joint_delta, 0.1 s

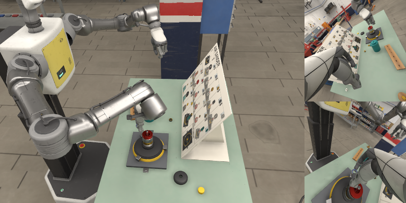R joints 68 66 -65 104 127 -78 -62, 537 -228 144, -16 -5 -99, -37 93 2, 5, tips 17 36 122, 19 66 123, 7 48 68, -11 47 60. L joints 43 60 -21 126 83 -82 5, 572 218 234, 0 0 -100, -54 84 0, 14, tips 16 -29 122, 18 -72 124, 7 -47 80, -11 -43 72. Torso joints 778. Base. Camera 729 -917 910, -13 74 -66, 99 14 -4

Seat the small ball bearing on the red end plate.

R514484509436507462486495t500510496i501492496m500500500r500500500 L499500500500500500500499t500500500i500500500m500500500r500500500 B500500500
